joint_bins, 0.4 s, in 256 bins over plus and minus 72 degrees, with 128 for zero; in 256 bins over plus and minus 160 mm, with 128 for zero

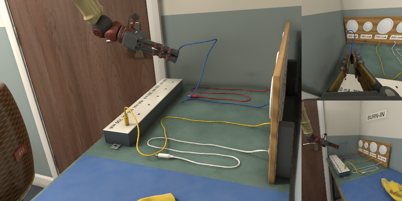R joints -44 22 45 86 -110 53 -28, 663 322 163, 89 -18 -42, -20 -98 0, 10. Torso joints 264. Base. Camera 689 -670 411, -12 91 -39, 99 8 -12

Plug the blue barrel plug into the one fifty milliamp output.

118 144 137 115 118 161 144 0 128 128 128 128
